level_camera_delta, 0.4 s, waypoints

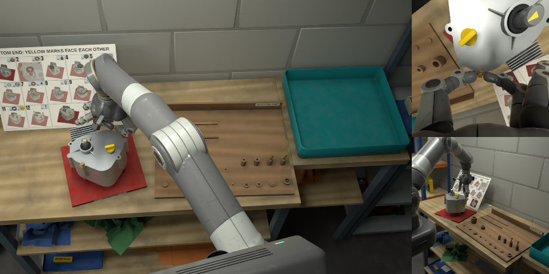R -235 1276 848, 0 100 0, -92 0 40, 12, tips 0 -19 158, 30 120 161, 0 16 160, -30 124 157. Base. Camera 1441, 4 84 54, 100 -4 0

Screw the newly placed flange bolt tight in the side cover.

R500500500500431500499t500500500i500503497m500500500r500500500
